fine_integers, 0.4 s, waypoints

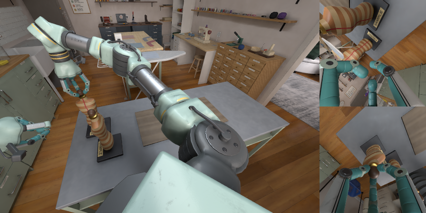R 632 -268 278, 0 0 -100, -97 24 0, 20, tips 0 -16 146, 17 10 146, -16 10 146. L 562 -74 243, 24 -59 -77, -29 71 -64, 9, tips 0 0 147, 17 -9 108, -16 -10 108. Base. Head -59 42. Camera 71 -72 601, 38 -63 -67, -85 -52 0
63238,-26815,27752,-19328,24724,41,2012,0,-1572,14629,1659,1013,14605,-1588,1049,14647,56190,-7365,24305,-5421,27857,-10105,937,0,-10,14685,1664,-944,10844,-1625,-951,10788,0,0,0,-10255,7352

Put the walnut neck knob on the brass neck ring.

63108,-26960,27707,-5288,30965,49,640,-100,-769,14229,242,444,13912,-33,108,13786,56149,-7462,24271,-5379,27877,-10169,1029,0,-86,14678,1651,-976,10816,-1585,-923,10838,14,8,5,-10249,7352
